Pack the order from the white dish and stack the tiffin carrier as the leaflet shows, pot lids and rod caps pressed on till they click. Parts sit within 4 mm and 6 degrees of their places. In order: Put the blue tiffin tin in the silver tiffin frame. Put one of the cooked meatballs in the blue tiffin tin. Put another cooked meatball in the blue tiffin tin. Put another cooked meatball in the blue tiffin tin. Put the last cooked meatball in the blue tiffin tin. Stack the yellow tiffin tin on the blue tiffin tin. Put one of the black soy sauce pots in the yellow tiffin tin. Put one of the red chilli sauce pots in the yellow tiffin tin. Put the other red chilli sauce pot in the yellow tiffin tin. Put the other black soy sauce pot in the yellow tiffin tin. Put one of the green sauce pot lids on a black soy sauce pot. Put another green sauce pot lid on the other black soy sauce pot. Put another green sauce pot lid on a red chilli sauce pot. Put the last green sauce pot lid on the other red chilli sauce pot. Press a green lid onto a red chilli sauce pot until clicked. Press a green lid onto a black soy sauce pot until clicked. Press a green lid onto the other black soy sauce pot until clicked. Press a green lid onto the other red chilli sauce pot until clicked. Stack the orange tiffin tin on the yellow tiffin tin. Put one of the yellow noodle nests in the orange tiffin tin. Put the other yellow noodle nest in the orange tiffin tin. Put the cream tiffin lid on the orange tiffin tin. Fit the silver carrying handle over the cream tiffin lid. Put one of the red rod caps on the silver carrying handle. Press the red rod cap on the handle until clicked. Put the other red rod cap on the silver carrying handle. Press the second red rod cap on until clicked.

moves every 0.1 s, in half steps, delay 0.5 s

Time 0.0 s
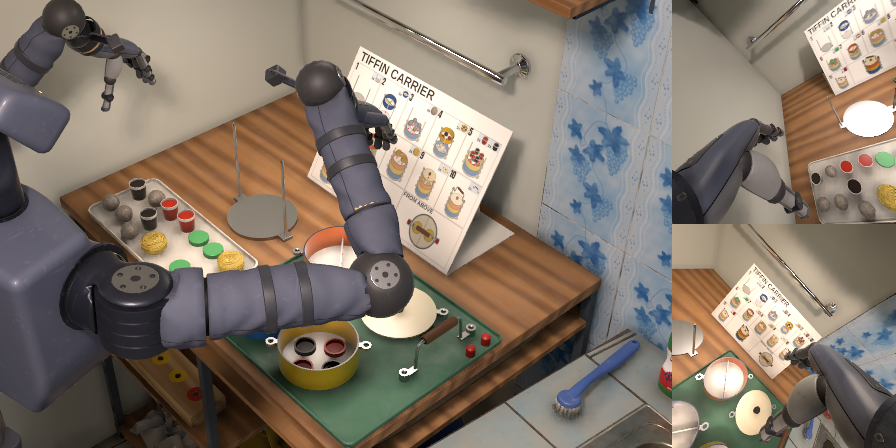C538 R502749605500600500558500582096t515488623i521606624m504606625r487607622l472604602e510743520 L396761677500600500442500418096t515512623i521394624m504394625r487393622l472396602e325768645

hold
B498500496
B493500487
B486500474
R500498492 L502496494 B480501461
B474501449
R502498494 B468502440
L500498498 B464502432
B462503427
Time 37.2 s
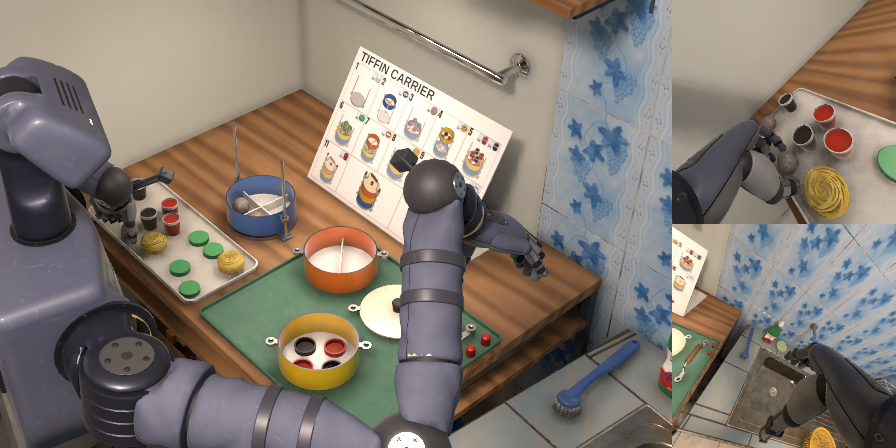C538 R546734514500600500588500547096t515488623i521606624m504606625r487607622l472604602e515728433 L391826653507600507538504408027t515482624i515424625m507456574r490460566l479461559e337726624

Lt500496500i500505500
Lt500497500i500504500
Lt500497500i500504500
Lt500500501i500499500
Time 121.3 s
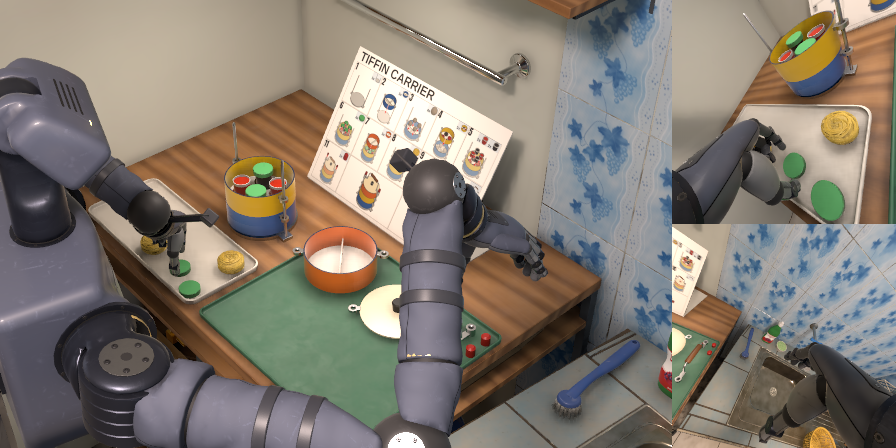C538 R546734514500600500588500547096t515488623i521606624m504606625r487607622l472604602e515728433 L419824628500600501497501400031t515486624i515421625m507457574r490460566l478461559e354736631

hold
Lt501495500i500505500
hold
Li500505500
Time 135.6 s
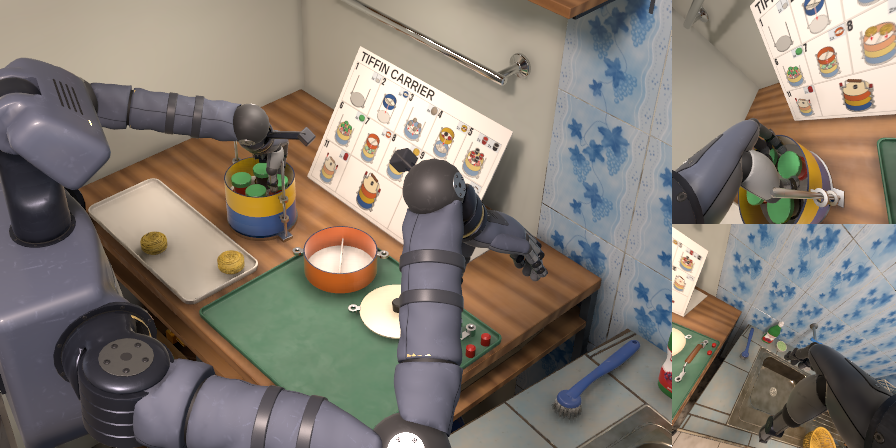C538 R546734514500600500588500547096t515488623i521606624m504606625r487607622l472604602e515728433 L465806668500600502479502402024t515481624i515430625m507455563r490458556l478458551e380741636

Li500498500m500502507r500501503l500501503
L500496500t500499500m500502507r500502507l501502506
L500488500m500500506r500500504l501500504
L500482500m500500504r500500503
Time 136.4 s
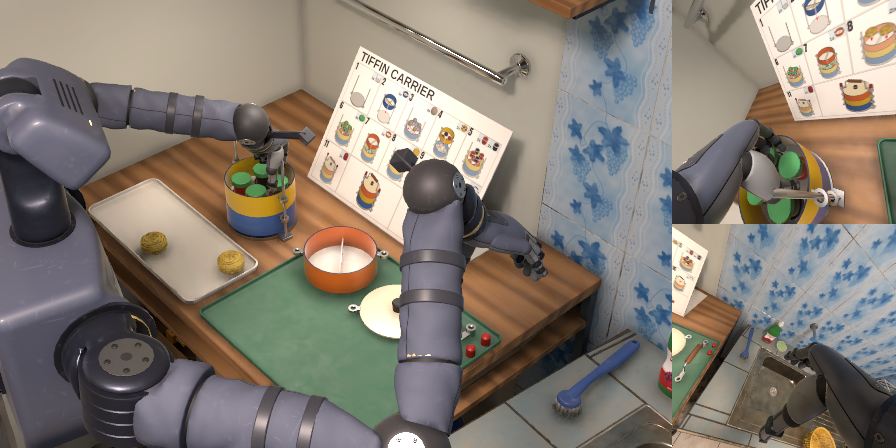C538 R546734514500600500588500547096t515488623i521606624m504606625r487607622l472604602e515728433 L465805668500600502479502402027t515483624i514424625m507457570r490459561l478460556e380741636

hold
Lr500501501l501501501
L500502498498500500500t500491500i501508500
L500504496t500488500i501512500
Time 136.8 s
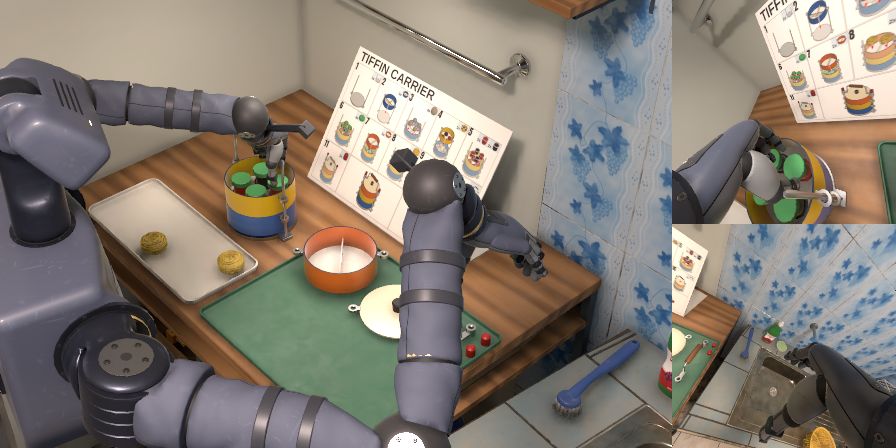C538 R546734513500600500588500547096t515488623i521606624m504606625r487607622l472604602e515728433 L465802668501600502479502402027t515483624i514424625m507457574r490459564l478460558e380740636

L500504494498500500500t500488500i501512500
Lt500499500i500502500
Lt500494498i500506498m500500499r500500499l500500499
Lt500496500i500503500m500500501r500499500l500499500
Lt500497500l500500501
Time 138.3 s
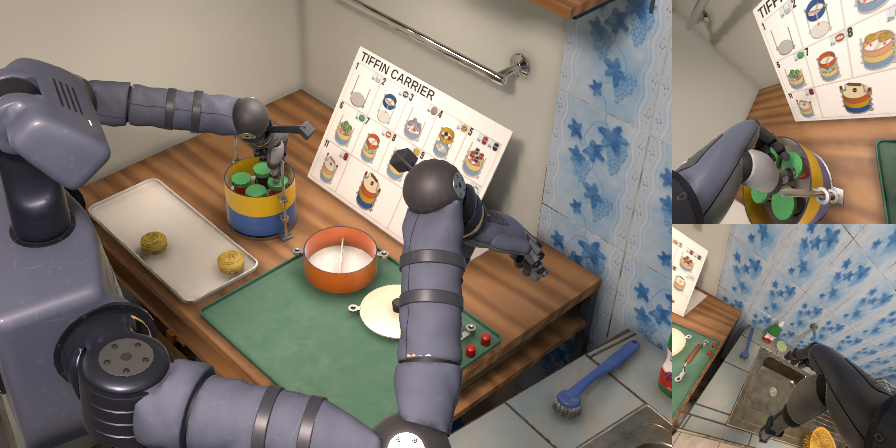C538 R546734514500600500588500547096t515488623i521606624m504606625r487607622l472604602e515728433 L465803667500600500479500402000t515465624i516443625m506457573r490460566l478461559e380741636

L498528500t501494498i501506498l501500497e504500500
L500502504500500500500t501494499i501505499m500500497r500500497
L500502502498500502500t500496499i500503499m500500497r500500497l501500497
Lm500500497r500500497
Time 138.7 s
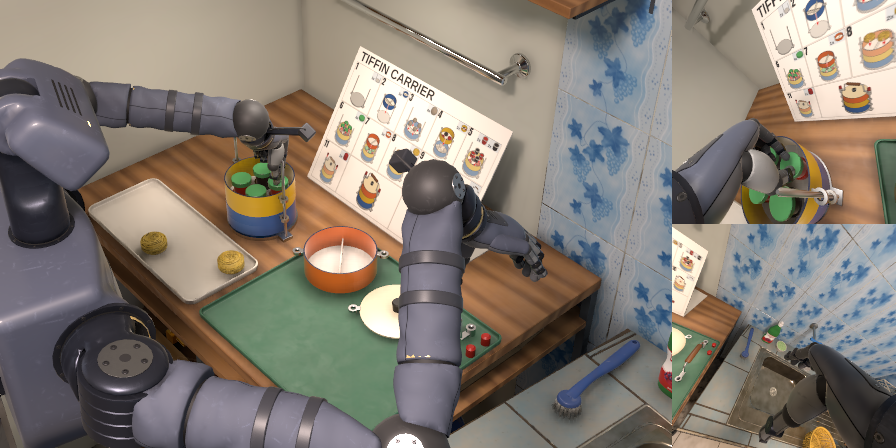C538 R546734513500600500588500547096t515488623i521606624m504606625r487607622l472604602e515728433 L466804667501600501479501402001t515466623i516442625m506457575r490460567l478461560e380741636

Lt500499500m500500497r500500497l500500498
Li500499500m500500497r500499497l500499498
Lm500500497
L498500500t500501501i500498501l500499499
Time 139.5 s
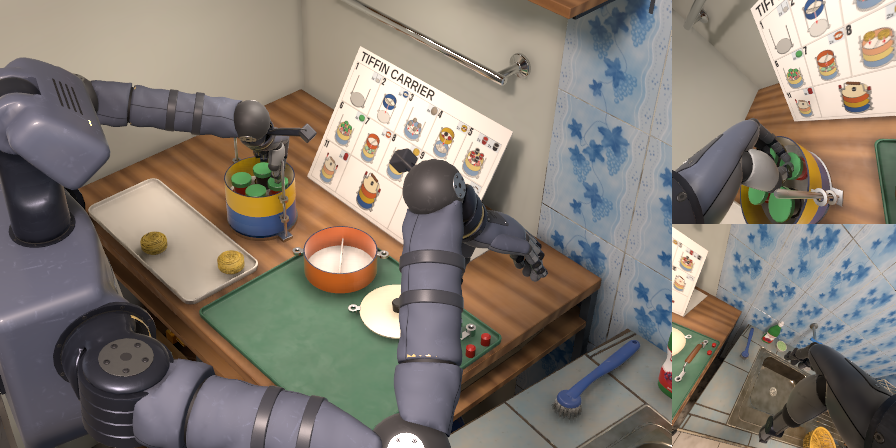C538 R546734513500600500588500547096t515488623i521606624m504606625r487607622l472604602e515728433 L466804668500600501479501402000t516460622i517446623m506456567r490459559l479460554e381740636

L466500544500520500500t500503501l500501504
L479500525500512500500
L494500506
hold
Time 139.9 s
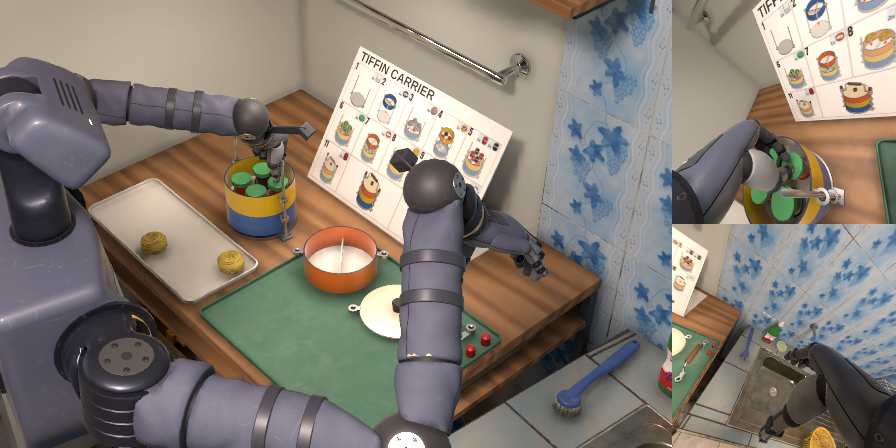C538 R546734514500600500588500547096t515488623i521606624m504606625r487607622l472604602e515728433 L465803668500600500478501402000t515463623i516443624m507456567r490459560l479460554e380740636

L500498500
L491498512500506500500
L481496523500510500500
L485498517500508500500
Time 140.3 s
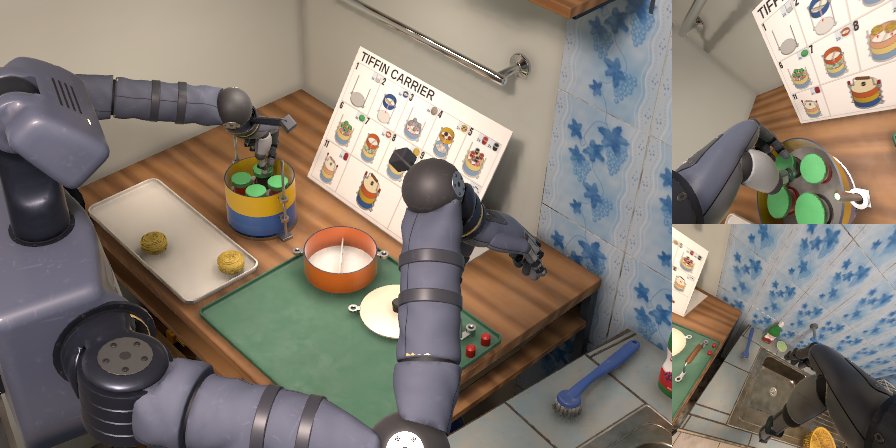C538 R546734514500600500588500547096t515488623i521606624m504606625r487607622l472604602e515728433 L460803675500600500467500405004t515467624i516439625m507456574r490460566l479461559e374738636

L494498506
hold
hold
L500500500
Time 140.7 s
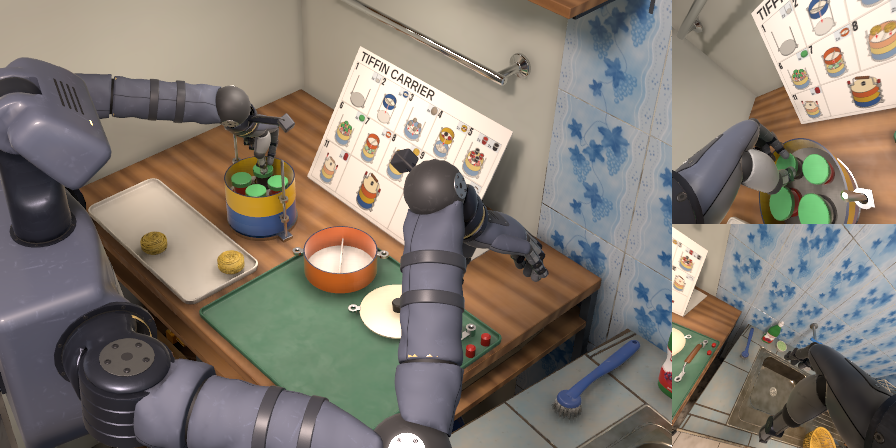C538 R546734513500600500588500547096t515488623i521606624m504606625r487607622l472604602e515728433 L459802676500600500465500406004t515467624i516439625m507456574r490460566l479461559e373738636

hold
hold
L498504500
L498510500
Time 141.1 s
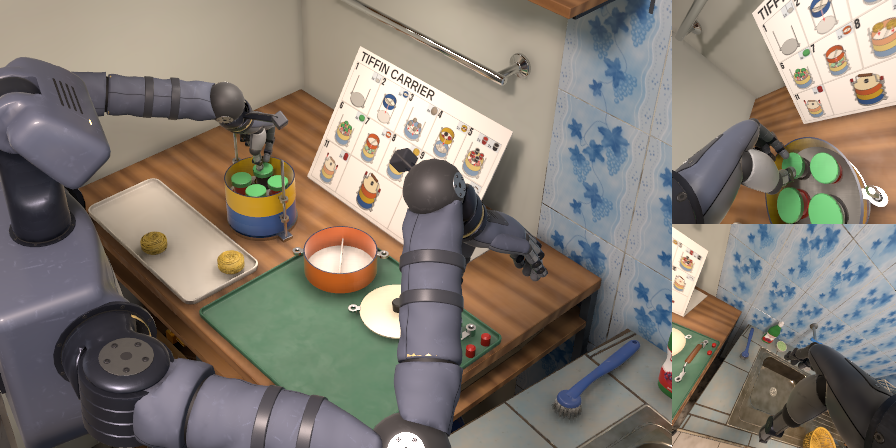C538 R546734513500600500588500547096t515488623i521606624m504606625r487607622l472604602e515728433 L458802678500600500462500407004t515467624i516439625m507456574r490460566l479461559e371737636

L498512500
L500512500
L500514500
L498518500
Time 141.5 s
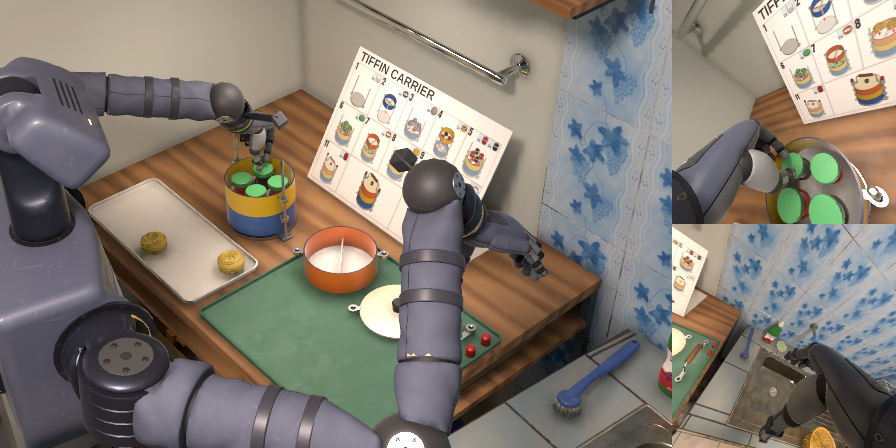C538 R546734514500600500588500547096t515488623i521606624m504606625r487607622l472604602e515728433 L458802678500600500462500407004t515467624i516439625m507456574r490460566l479461559e371737636

L498524500
L498528500
L500504504500500500500i499500501
L500502502
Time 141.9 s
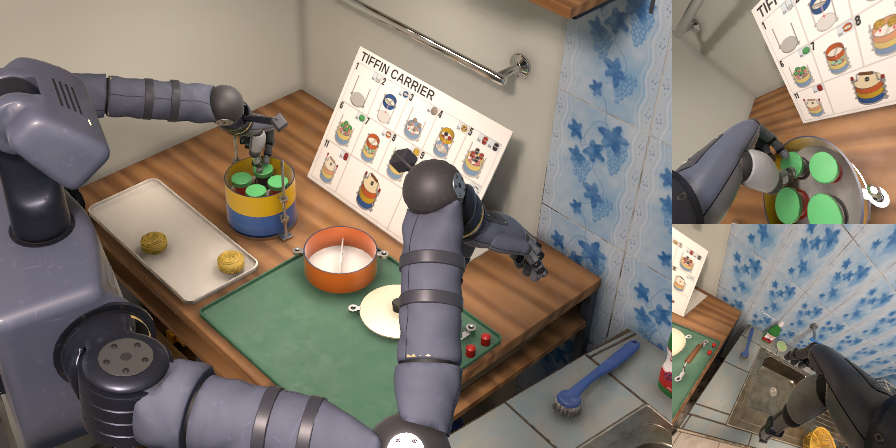C538 R546734513500600500588500547096t515488623i521606624m504606625r487607622l472604602e515728433 L457804678500600501463501407005t515467624i516439625m507456574r490460566l479461559e371737635

hold
hold
hold
hold
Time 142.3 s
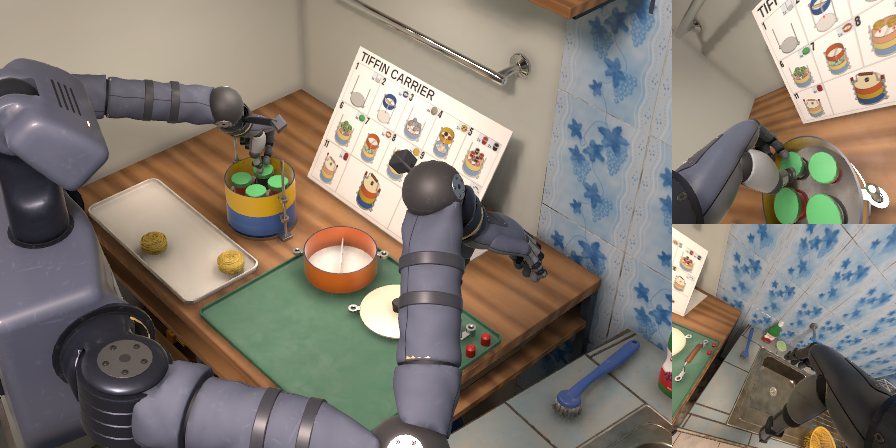C538 R546734513500600500588500547096t515488623i521606624m504606625r487607622l472604602e515728433 L457804678501600501463501407004t515467624i516439625m507456574r490460566l479461559e371738635

L498496498498500502500
L498490492
L494492462
L491498426
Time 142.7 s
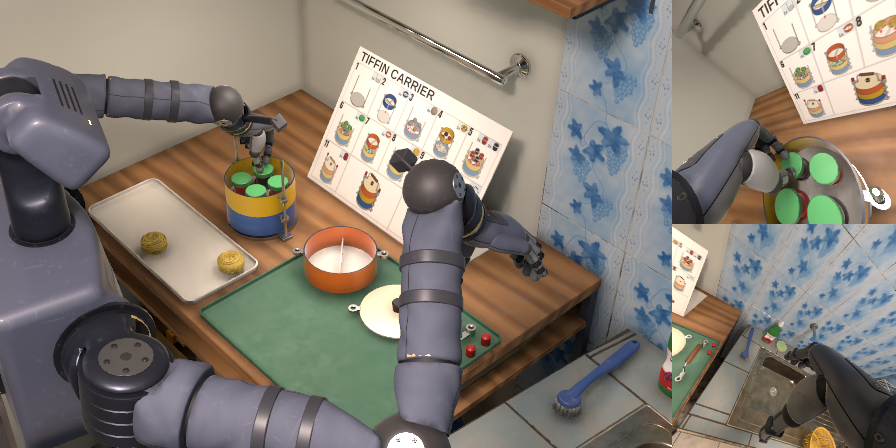C538 R546734513500600500588500547096t515488623i521606624m504606625r487607622l472604602e515728433 L458804678501600501463501407004t515467624i515439626m507456574r490460566l479461559e371738635

L488500414
L488500424
L494502454
hold
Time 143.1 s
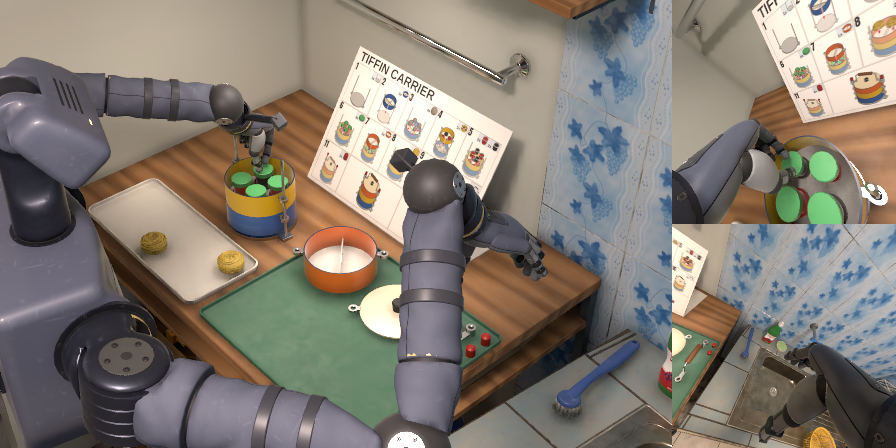C538 R546734514500600500588500547096t515488623i521606624m504606625r487607622l472604602e515728433 L457803677500600500463500407004t515467624i515439626m507456574r490460566l479461559e370737635

hold
hold
hold
L500502500
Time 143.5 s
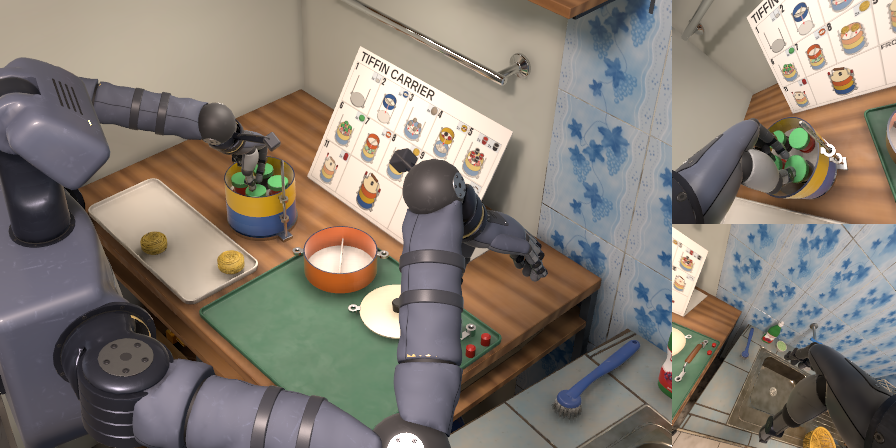C538 R546734513500600500588500547096t515488623i521606624m504606625r487607622l472604602e515728433 L455803660501600501463501407004t515467624i515439626m507456574r490460566l479461559e366736635

L502504500500502500500
L502508500
L500510500
L498514498
L500520498
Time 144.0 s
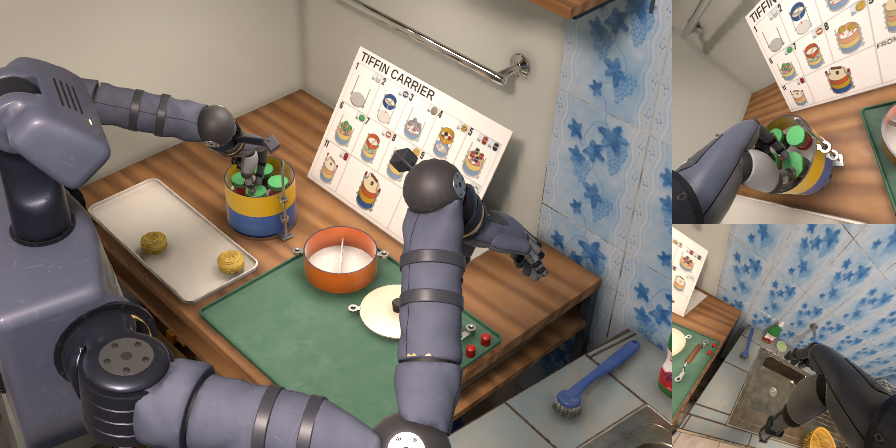C538 R546734514500600500588500547096t515488623i521606624m504606625r487607622l472604602e515728433 L455803660500600500463500407004t515467624i515439626m507456574r490460566l479461559e366736635

L500524500i500500499
L498528500
L500502502500500500500
hold
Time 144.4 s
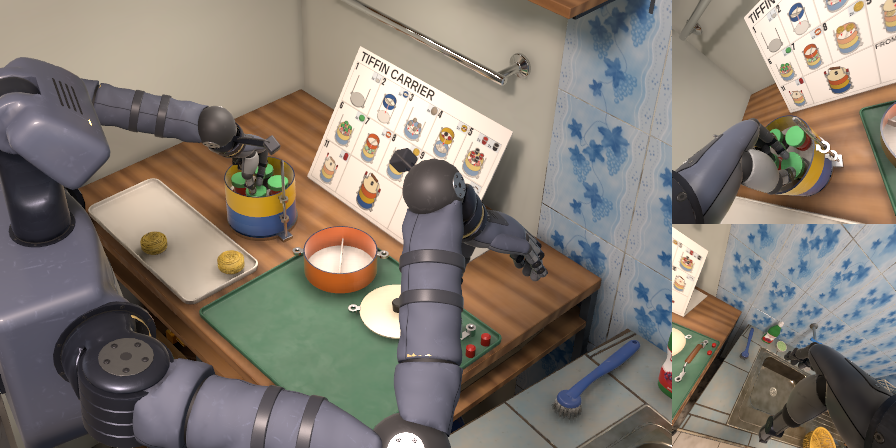C538 R546734513500600500588500547096t515488623i521606624m504606625r487607622l472604602e515728433 L455803660501600501462501408004t515467624i515439626m507456574r490460566l479461559e366737635

L502502504500500500500
hold
Li500500501
hold
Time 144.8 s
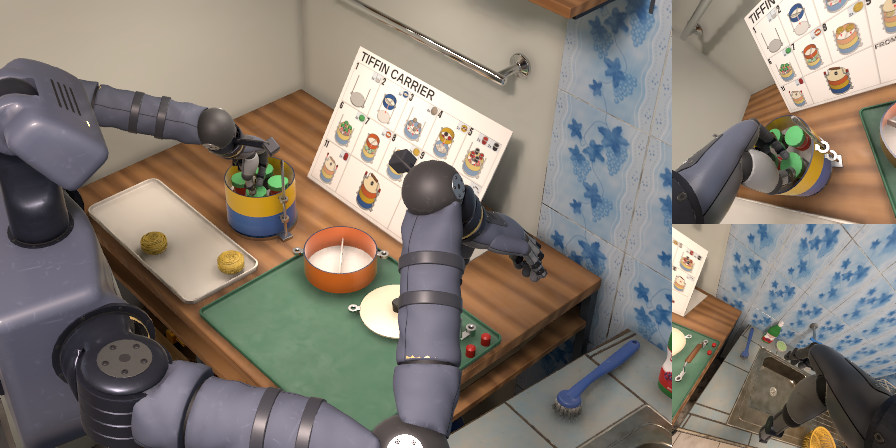C538 R546734513500600500588500547096t515488623i521606624m504606625r487607622l472604602e515728433 L455804660501600501462501408004t514467624i516439625m507456574r490460566l479461559e366737635

L498500498
L498494498500500502500
L494488504
L481490523
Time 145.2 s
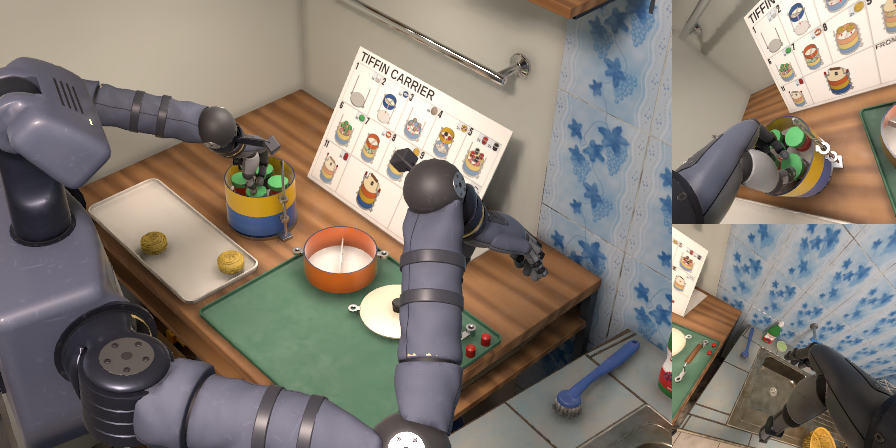C538 R546734514500600500588500547096t515488623i521606624m504606625r487607622l472604602e515728433 L455804660501600501462501408004t515467624i516439625m507456574r490460566l479461559e366737635

L468496542
L462502548
L466502542
L481500525
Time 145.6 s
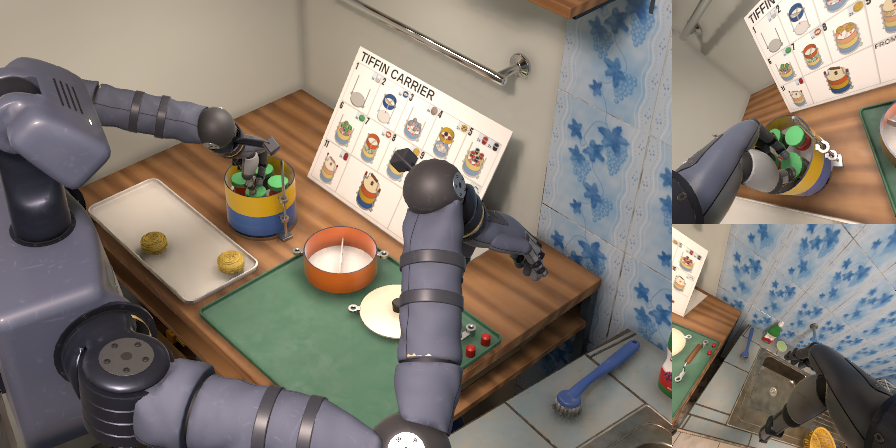C538 R546734514500600500588500547096t515488623i521606624m504606625r487607622l472604602e515728433 L455803660500600501462501408004t515467624i516439626m507456574r490460566l479461559e366737635

hold
hold
hold
hold
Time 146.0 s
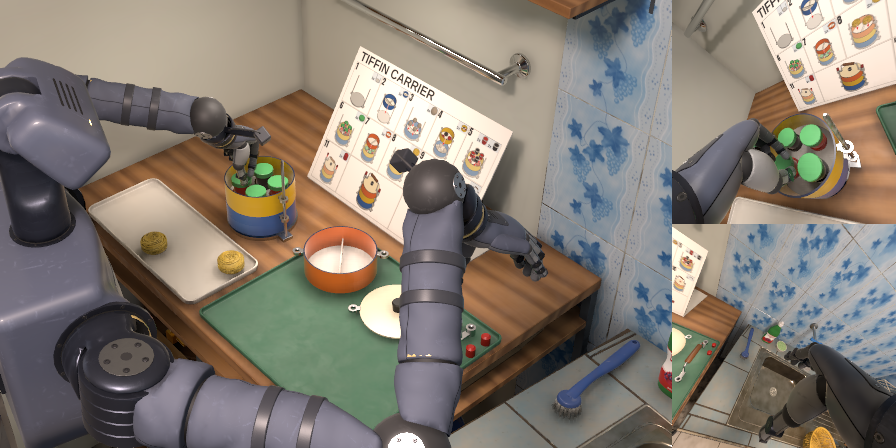C538 R546734513500600500588500547096t515488623i521606624m504606625r487607622l472604602e515728433 L450802667500600501462501408004t515467624i516439626m507456574r490460566l479461559e362734634

L500504498
L500508498498498500500
L502510498
L500510498
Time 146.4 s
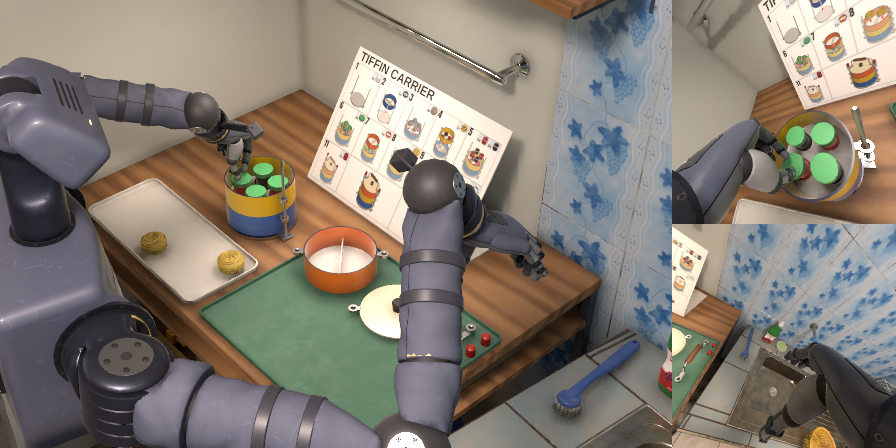C538 R546734513500600500588500547096t515488623i521606624m504606625r487607622l472604602e515728433 L447802670500600501462501408004t515467624i516439626m507456574r490460566l479461559e360734634

L500514498
L500520498500500500500
L500524498
L498528500i500499500
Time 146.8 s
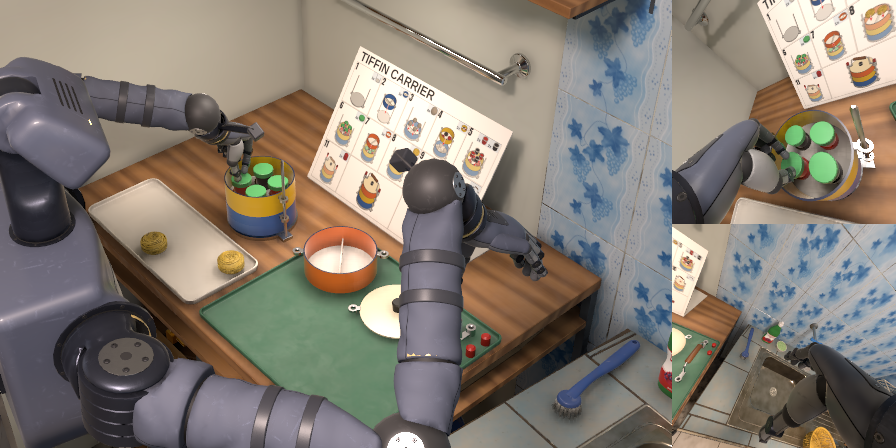C538 R546734514500600500588500547096t515488623i521606624m504606625r487607622l472604602e515728433 L447803670500600500463500407004t515467624i516439626m507456574r490460566l479461559e360734634

L500504502500500500500
L500502500498500502500
Li500500499
hold
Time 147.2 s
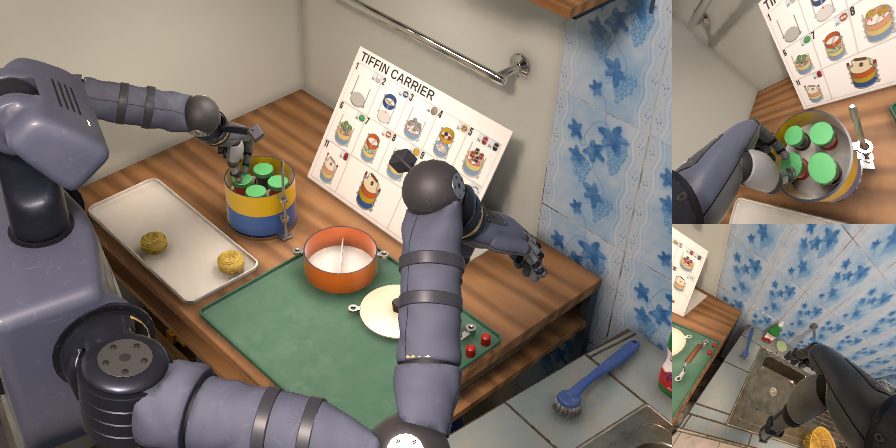C538 R546734513500600500588500547096t515488623i521606624m504606625r487607622l472604602e515728433 L447804670501600501463501407004t515467624i516440626m507456574r490460566l479461559e360734634

hold
Li500500501
L500500500t500498499i500499500
L498494500t501494498i501504499m500500499r500500499l500499499
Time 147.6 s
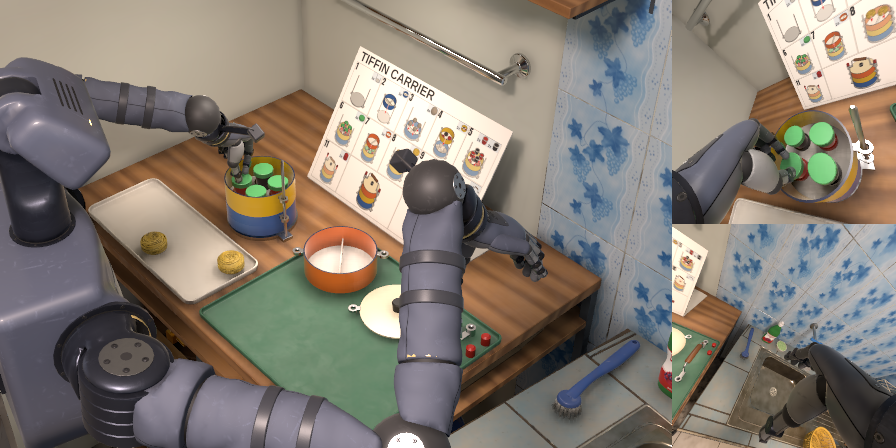C538 R546734514500600500588500547096t515488623i521606624m504606625r487607622l472604602e515728433 L448804670501600501463501407004t515468624i516439625m507456574r490460566l479461559e360734634

L498488500t501491498i501508498m500500497r500500497l501500497
L500488500i501507498l501499497
Lt499506502i499496502m500500502r500500502l500500502
Lt499508502i499494502m500500502r500500502l500500502
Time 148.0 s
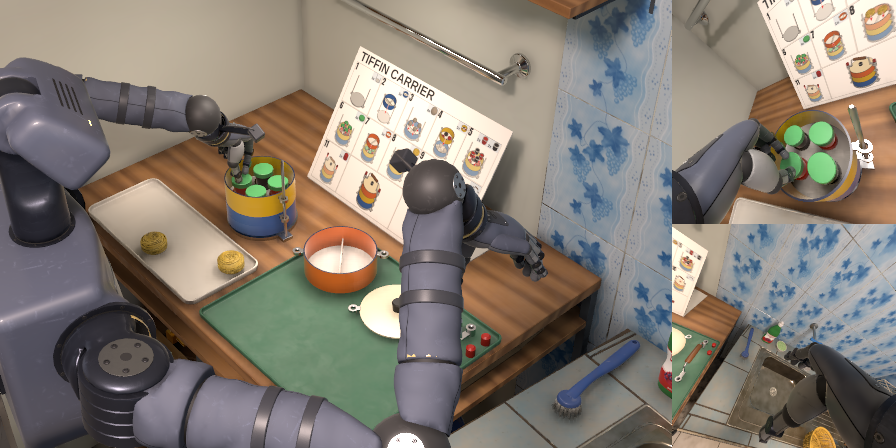C538 R546734513500600500588500547096t515488623i521606624m504606625r487607622l472604602e515728433 L448804670501600500463501407004t515467624i516439625m507456574r490460566l479461559e360734634

Lm500500502r500500502
L500492500l500500501
L500460500500498500500
L502428498500496500500
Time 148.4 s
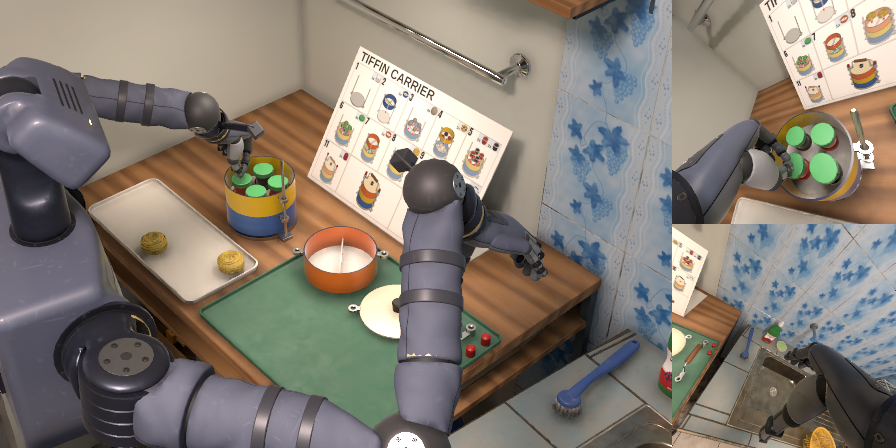C538 R546734513500600500588500547096t515488623i521606624m504606625r487607622l472604602e515728433 L447802670501600500463501407000t516459623i517446623m507456571r490460563l479461557e360734634

L512408493500494500500
L527406487500492500500
L553418475500490500500
L563440469498492502500
